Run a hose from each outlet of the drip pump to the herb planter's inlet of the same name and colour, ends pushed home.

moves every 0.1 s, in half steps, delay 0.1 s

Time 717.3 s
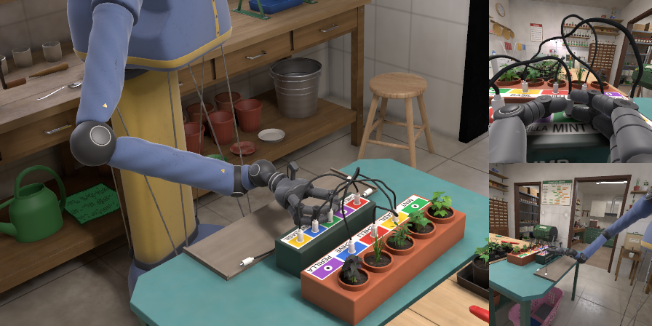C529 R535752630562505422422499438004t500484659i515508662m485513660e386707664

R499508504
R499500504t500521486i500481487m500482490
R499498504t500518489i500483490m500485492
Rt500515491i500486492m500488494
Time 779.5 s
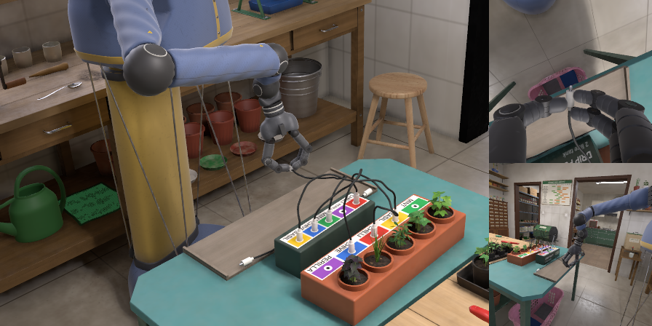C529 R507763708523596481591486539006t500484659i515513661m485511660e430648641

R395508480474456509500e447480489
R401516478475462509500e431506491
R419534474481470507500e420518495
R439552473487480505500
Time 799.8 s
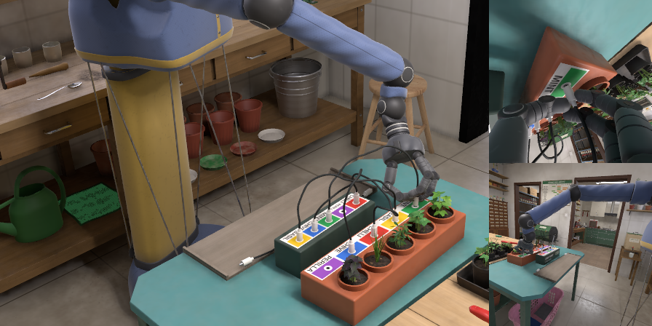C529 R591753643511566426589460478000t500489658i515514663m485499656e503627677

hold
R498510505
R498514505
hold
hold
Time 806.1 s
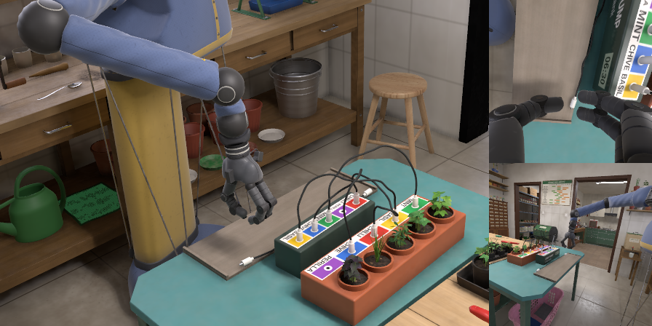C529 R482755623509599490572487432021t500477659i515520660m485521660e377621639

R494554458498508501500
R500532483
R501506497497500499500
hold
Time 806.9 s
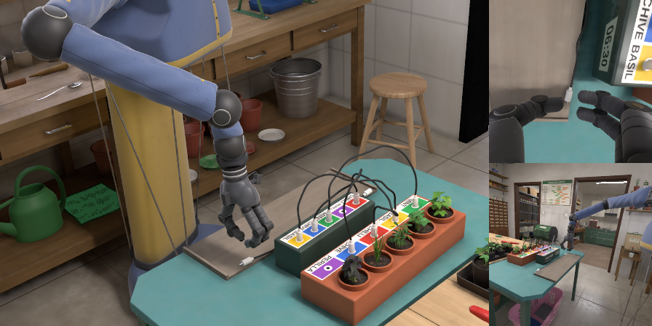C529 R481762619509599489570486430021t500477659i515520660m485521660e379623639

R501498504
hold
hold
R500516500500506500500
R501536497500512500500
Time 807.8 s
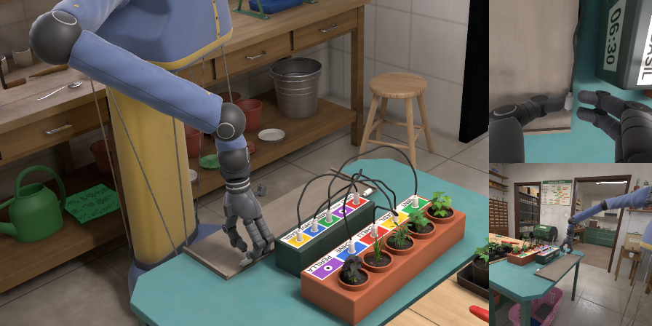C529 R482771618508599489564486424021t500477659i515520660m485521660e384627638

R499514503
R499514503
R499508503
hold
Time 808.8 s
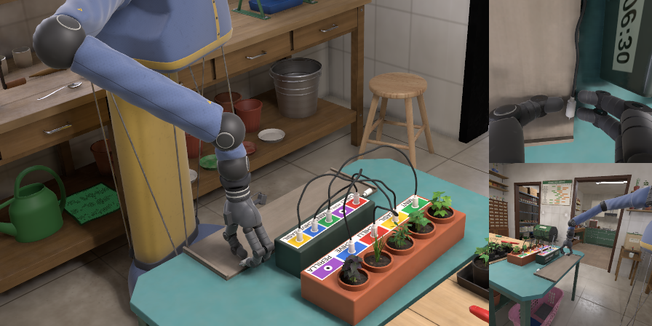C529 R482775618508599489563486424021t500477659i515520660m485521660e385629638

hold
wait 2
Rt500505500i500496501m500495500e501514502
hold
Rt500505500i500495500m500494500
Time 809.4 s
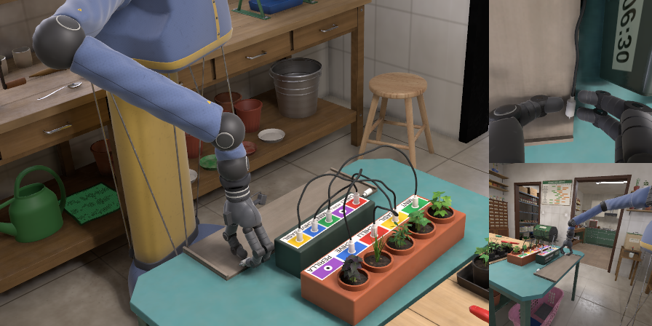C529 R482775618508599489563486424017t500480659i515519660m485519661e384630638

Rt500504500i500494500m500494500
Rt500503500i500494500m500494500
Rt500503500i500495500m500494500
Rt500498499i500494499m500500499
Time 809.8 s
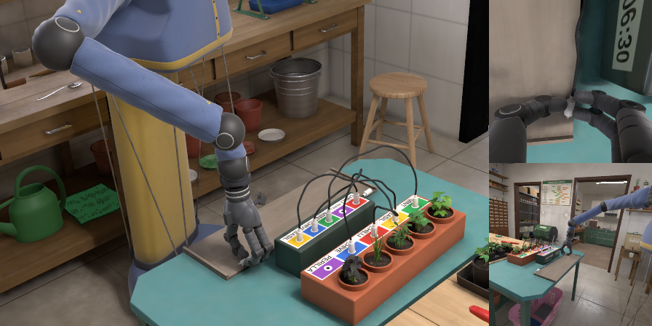C529 R482775618508599489563486424007t500484659i515513661m485513661e384630638

Rt500498499i500494499
Ri500494499
Ri500494500
Rt500503499i500499499m500498499
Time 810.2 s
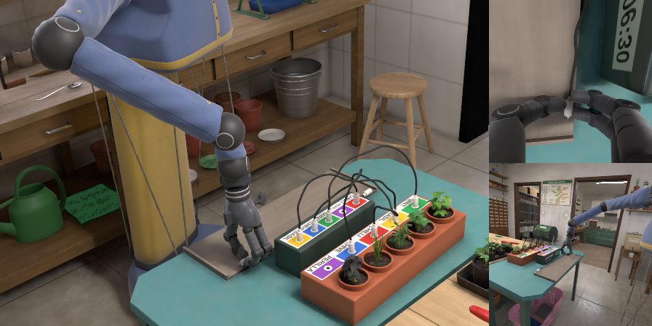C529 R482775618508599489563486424007t500481659i515508660m485514660e384630638

Rt500505498i500499498m500497499
Ri500499498
R499500503m500497499
R499502503
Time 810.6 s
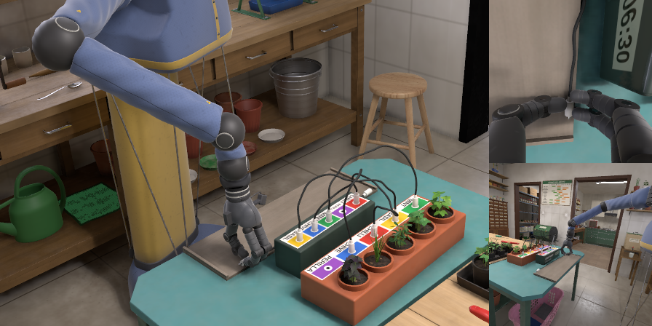C529 R482775618508599489563486424005t500483658i515508660m485514660e384630638

R499502503t500503499
hold
R499500503
R499496503
hold
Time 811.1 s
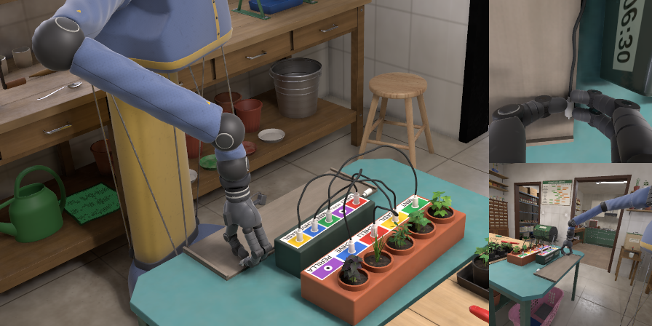C529 R482775618508599489563486424005t500483658i515508660m485513660e384630638

hold
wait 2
R501498504t500504499m500496499
Rt500504498i500496498
hold
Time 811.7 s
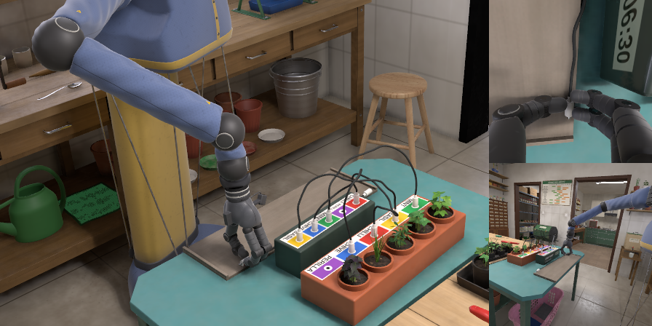C529 R482775618508599489563486424005t500483658i515508660m485513660e384630638

Rm500496498
R499498503t500505498
R499488503i500495498m500495498
R498480505t500506498
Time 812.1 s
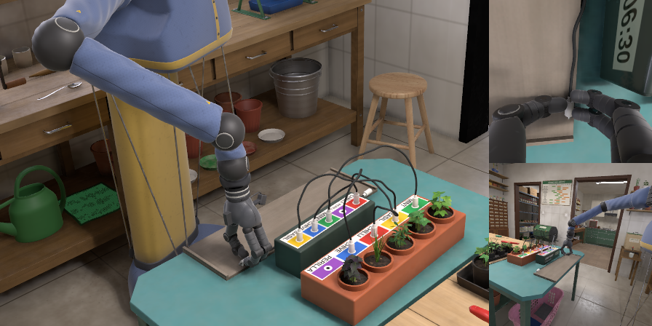C529 R482775618508599489563486424005t500483658i515508660m485513660e384630638

R498482505t500507497i500494497m500494498
Rm500494497
Rt500508496i500493496m500493497
hold
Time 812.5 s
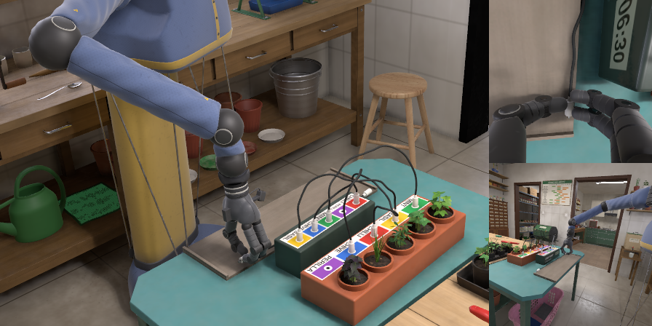C529 R481773619508599489563486424005t500484659i515508661m485513660e383629638

Rt500509495i500492495m500492496
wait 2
Rt500510494i500491495m500491495
hold
Rt500511494i500490495m500490495
hold
Rt500512493i500489494m500489495
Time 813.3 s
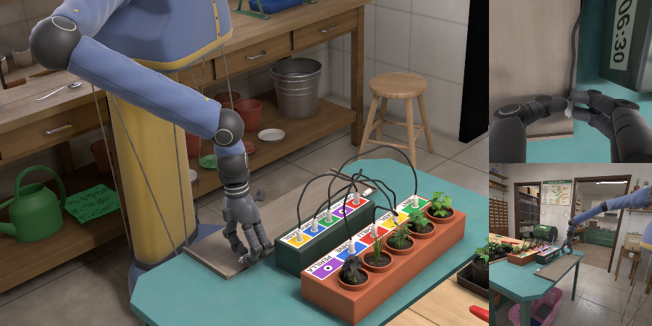C529 R481773619508599489563486424004t500484659i515508661m485513660e383629638

hold
Rt500514492i500489493m500488494
hold
Rt500515491i500488492m500487493
hold
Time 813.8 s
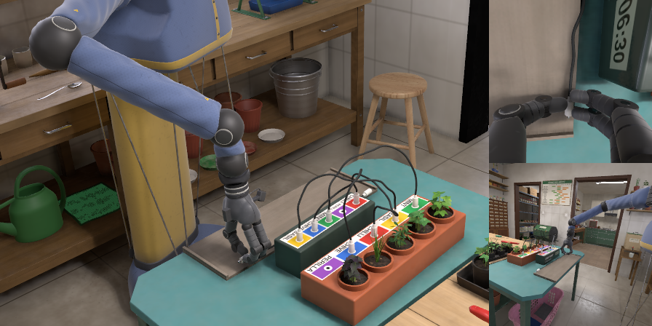C529 R481773619508599489563486424004t500484659i515508661m485513661e383629638

hold
Rt500516490i500487491m500486492
hold
hold
Rt500518489i500486491m500485492
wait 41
R498492505
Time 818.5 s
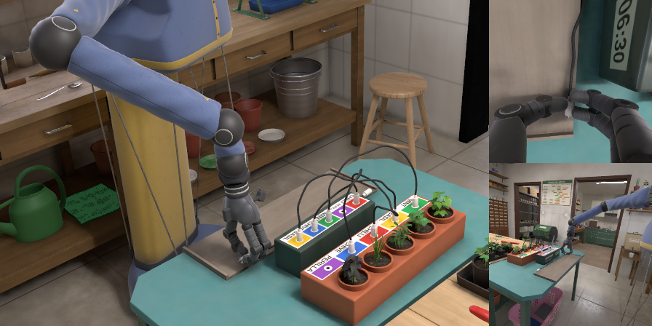C529 R481773619508599489563486424004t500484659i515508661m485513661e383629638

R491472516
R484450527499500498500
R494424538501502491500
R511406543503504484500t500519488i500484490m500483491e441482512
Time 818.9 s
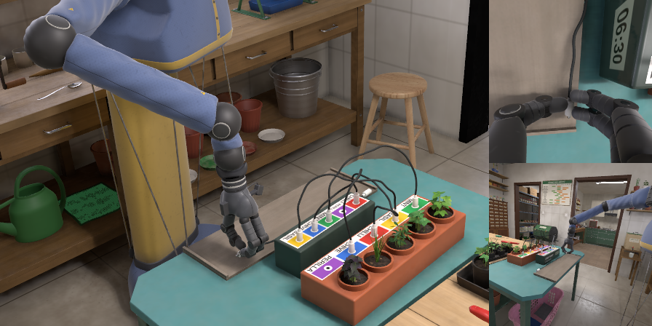C529 R479766622510599488563485424004t500484659i515508661m485513661e374627640

R527396546505506479500t500521486i500482488m500482489e440482515
R538392548506508475500t500523484i500480487m500480488e438488518
R540392547506508475500t500524483i500480486m500479487
R540392547506506475500
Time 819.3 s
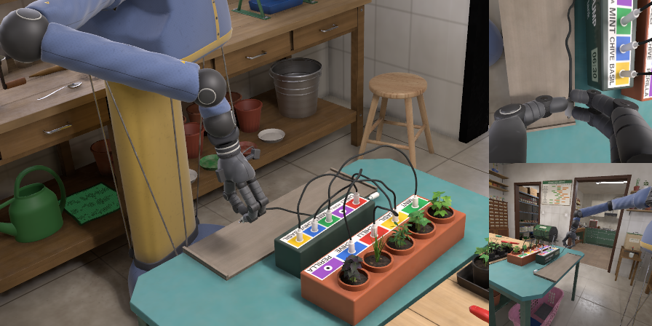C529 R486744632525596490556477420003t500484659i515508662m485513661e361624643

R541390549505506473500
R541390549507506472500
R540388547507506472500
R540390547505508473500
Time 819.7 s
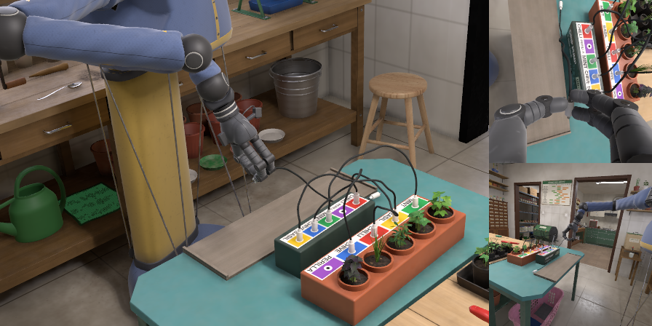C529 R495720642543590492547470417003t500484660i515508662m485513661e351624647

R541392549505508473500
R541394549505506473500
R541396549507506472500
R539402550508506474500
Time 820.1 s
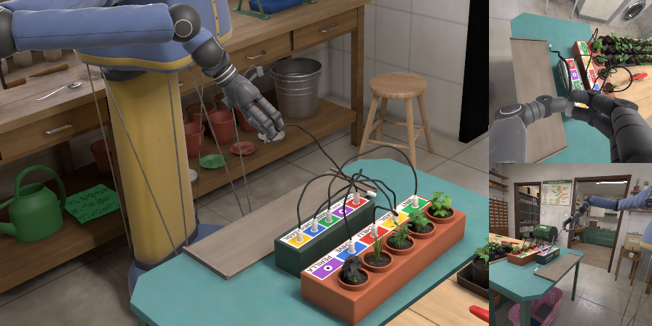C529 R504698652560580492536465413003t500484660i515508662m485513661e345624650

R540408552506506475500
R543416555507504472500
R546428558507504472500
R547444560509504471500
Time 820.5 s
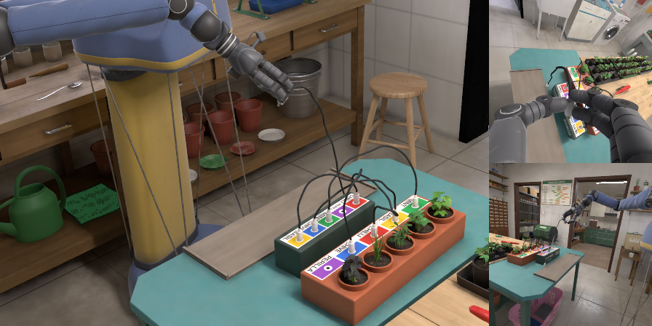C529 R515677665575566493523464410003t500484660i515508662m485513661e345623650

R549468566510504473500e502500499
R549492566510504473500
R541524551511510471500
R530554532510518469500
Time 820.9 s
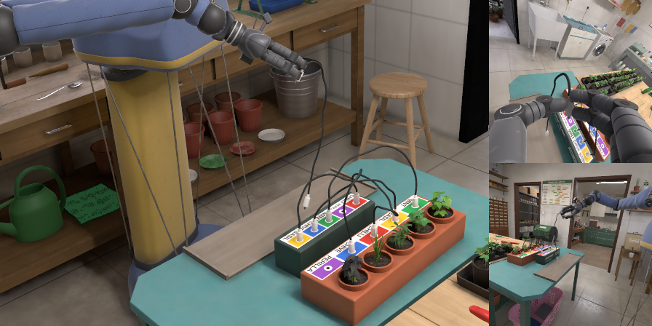C529 R525673676585553494514466407003t500484660i515508662m485513661e348624648

R515568512507524472500
R502572495507526476500e509522495
R497572486505526479500e519524493
R496568482503526480500e534528488
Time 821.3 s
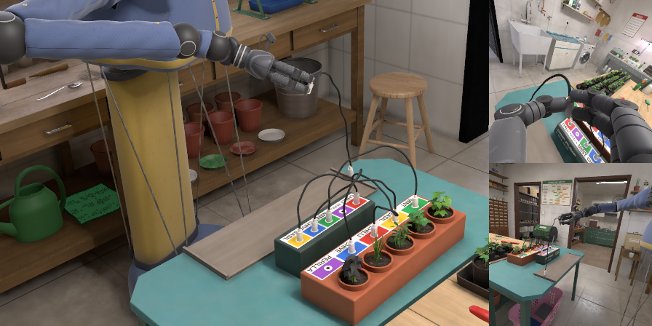C529 R528689676591536479489472405003t500485660i515508662m485513661e353629646

R495568485502526482500
R495566485503524484500
R495568485503524484500
R497566486502526482500
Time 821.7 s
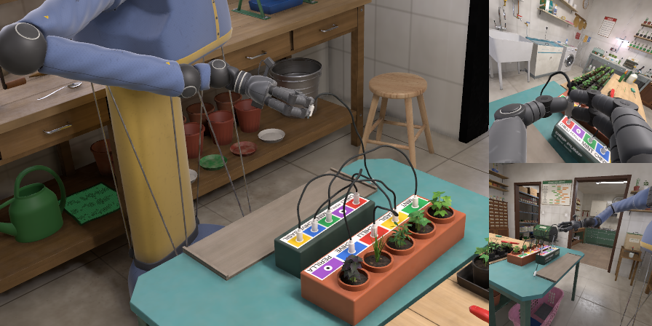C529 R528701673590527466472477407003t500485660i515508662m485513661e366637642

R497566486500526483500e601582486
R497570484501526485500e604592495
R497574484502528482500e610606504
R497574486502530482500e603618515
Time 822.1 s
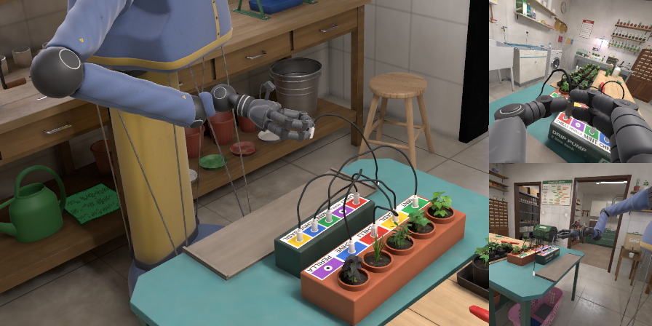C529 R527717668585517449451485414003t500485660i515508662m485513661e387656641

R499558490502524487500e560610525
R500538494500518489500e511592526
R499528496499512492500e487582530
R499524496500510494500e477574531
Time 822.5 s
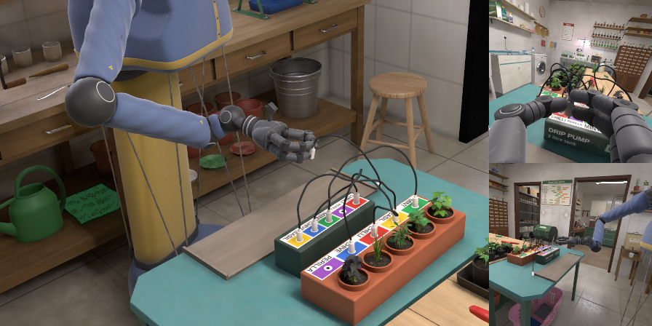C529 R527727665579511439440491421003t500485660i515508662m485513661e393676646

R499524496500510494500e477570531
R501524496500510494500e480568533
R502524495500510494500e482564534
R504528488502512493500e485564535
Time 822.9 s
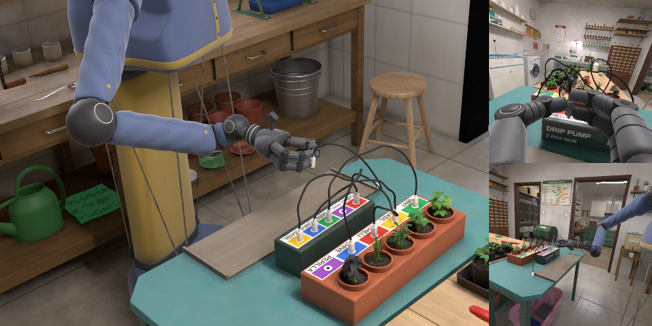C529 R528732664575508434434494425003t500485660i515508662m485513661e389691653

R515538476503514490500e493570541
R524542466501512491500e497564539
R529532462500508494500e495544529
R531520461e493526517
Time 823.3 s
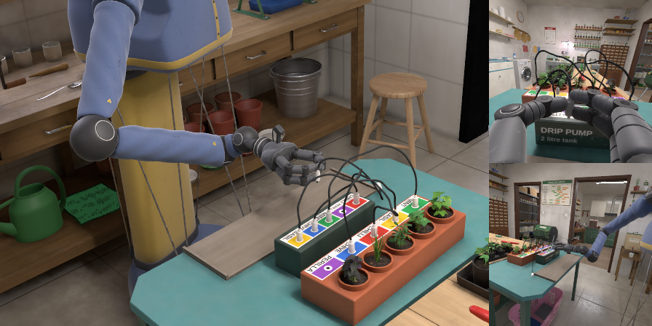C529 R531740657569505428428499431003t500485660i515508662m485513661e388704661

R532512463e491516512
R532508463e491512512
R532508465e496508508
R534508465
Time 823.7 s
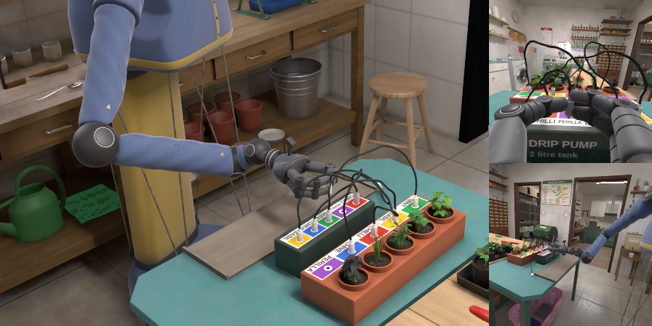C529 R539744647568505427427500432003t500485660i515508662m485513661e387708664

R534510465
R526506472
R512500487
hold
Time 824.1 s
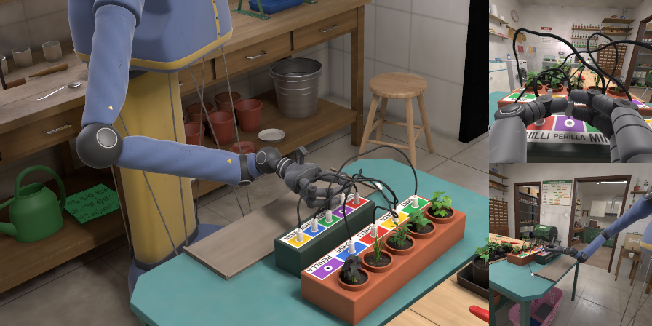C529 R545746641568505427427500432003t500485660i515508662m485513661e390708664

hold
hold
hold
hold
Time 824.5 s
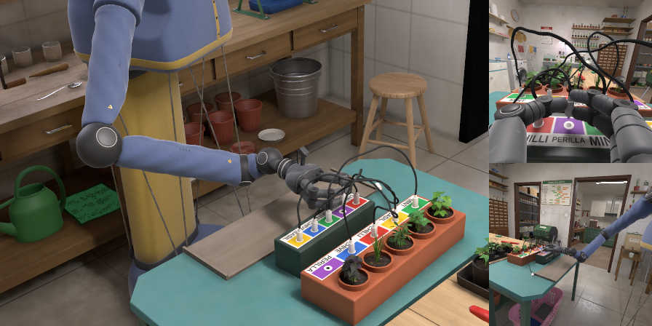C529 R545746641569505427427500431003t500485660i515508662m485513661e390708664

hold
hold
hold
hold
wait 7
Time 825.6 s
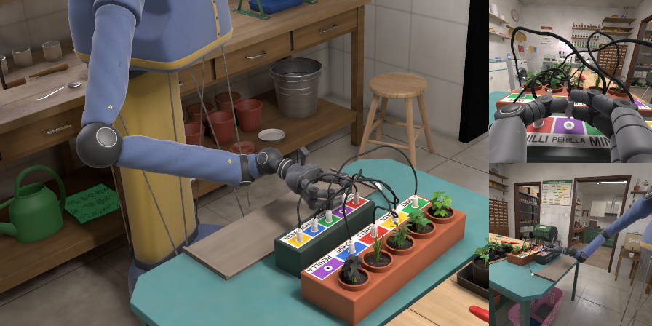C529 R545746641569505427427500431003t500485659i515508662m485513661e390708664

hold
hold
hold
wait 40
R501504502e501492504
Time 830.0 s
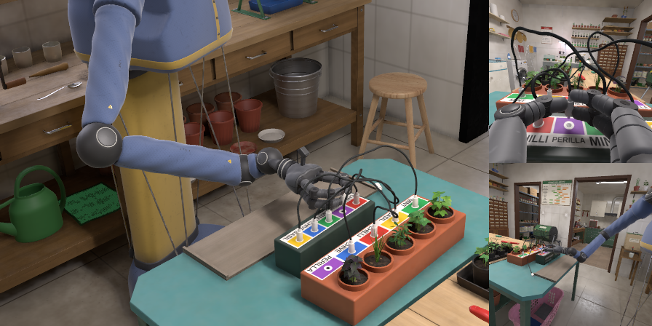C529 R545746641569505427427500431003t500485659i515508662m485513661e390708664

R500510500501500502500
R500510500
R499510503
R499502503
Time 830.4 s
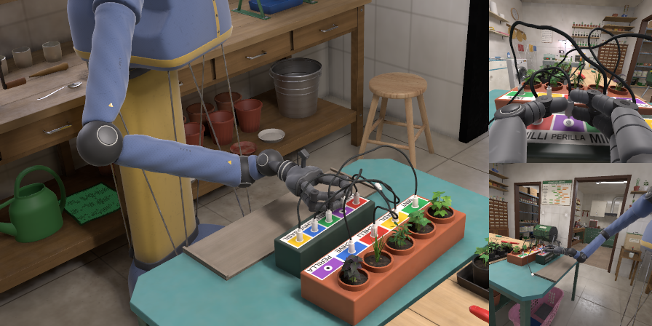C529 R545749641569506427427499431003t500485659i515508662m485513661e390708665

hold
hold
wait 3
R501498502498500501500
R501502502
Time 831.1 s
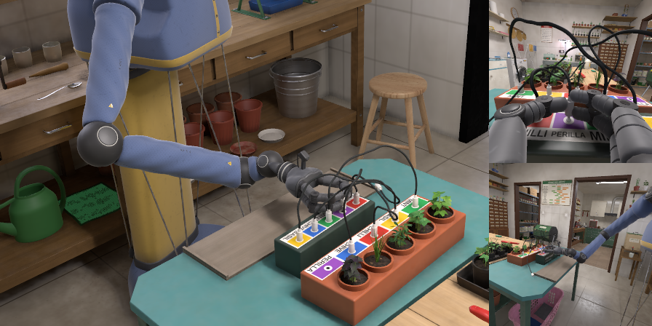C529 R545749641569506427427499431003t500485659i515508662m485513661e390708665

R501506502
R499506504
R499506504
R501504502
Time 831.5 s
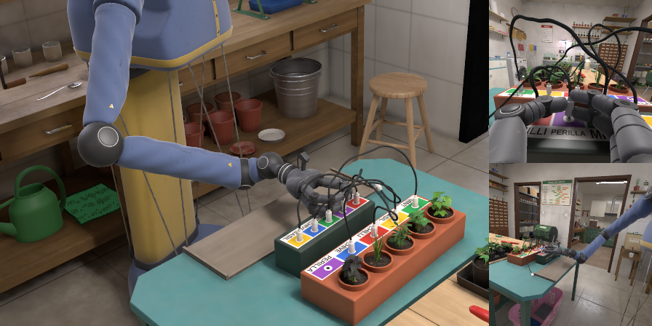C529 R545750641569505427427499431003t500485659i515508662m485513661e390708665

hold
hold
hold
hold
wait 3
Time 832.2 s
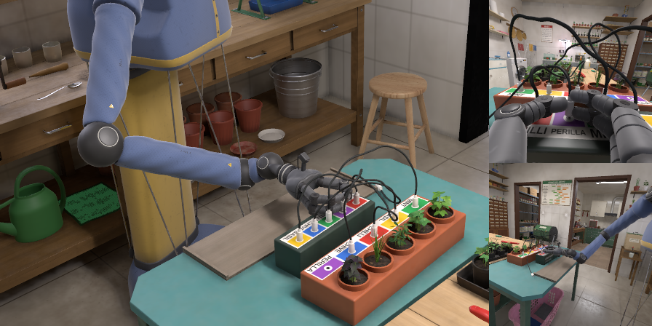C529 R545750641569506427427499431003t500485659i515508662m485513661e390708665

hold
R499508504
R499514504
R498518505
R498520505
R498524505
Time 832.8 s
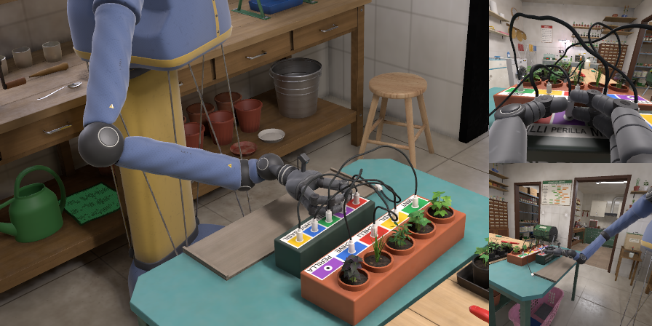C529 R545751641569505427427499431003t500485659i515508662m485513661e390709666

R498526505
hold
hold
hold
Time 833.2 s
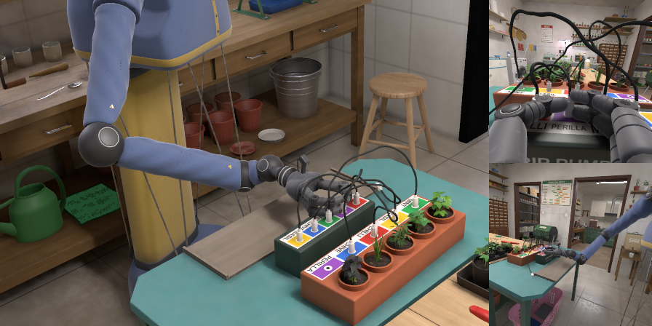C529 R545752641568505427427498431003t500485659i515508662m485513661e391710666

R499510504
R499500504e501494496
R501498504
hold
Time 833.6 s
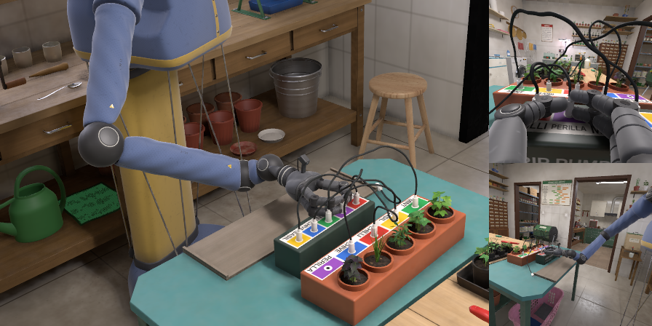C529 R544752641568506427427498431003t500485659i515508662m485513661e391709665

hold
R499498503t500522485i500481487m500480489
R499496503t500514491i500491492m500488493
Rt500498498i500507497m500503498
R499494504t500500499i500506498m500501499
R493492509t500492500i500513499m500508499
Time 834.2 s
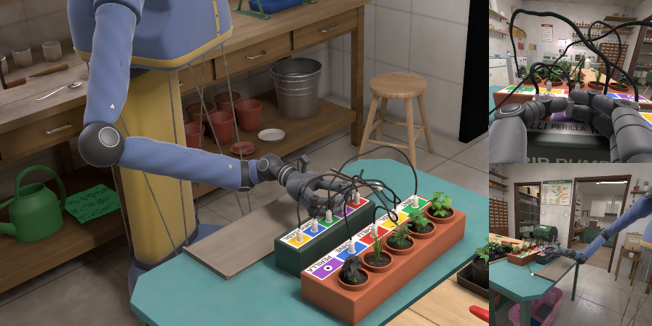C529 R545752641569506427427498431007t500484658i515512659m485515660e391709665

R484492516t500496501i500507501m500505500
R475488530t500494500i500507500m500507500
R467484539i500503500m500503500
R476488528
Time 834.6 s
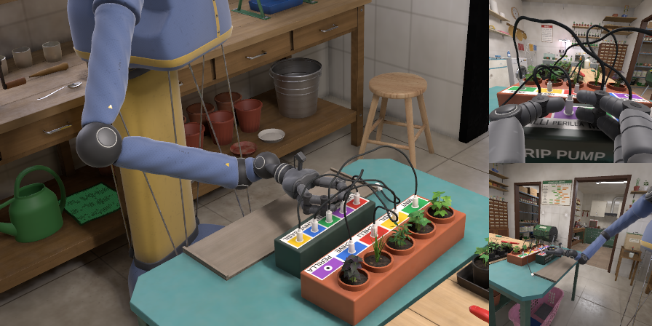C529 R541750645569506428427499431019t500479659i515520660m485520660e387709666

R491494512
hold
hold
hold
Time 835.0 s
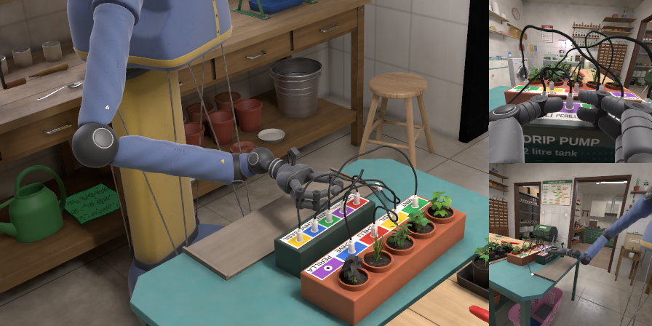C529 R539749647569506427427499431021t500477658i515521660m485521660e386709666

hold
R479490518491482516500t500501500i500499500m500499500e461446469
R460484536482466532500i500499500m500499500e423396444
R450480539479458537500t500504499i500498499m500498499
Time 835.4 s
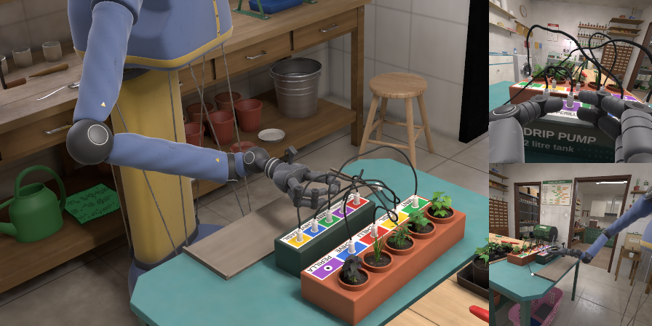C529 R533748652578511438440483422020t500478658i515520660m485521660e379699661

R453480542479456537500t500502500i500498500m500498500
R460482542479454537500t500503499i500498499m500498499
R468484541480454539500t500506497i500495498m500495498
R481486536480454539500t500501500i500499500m500499500
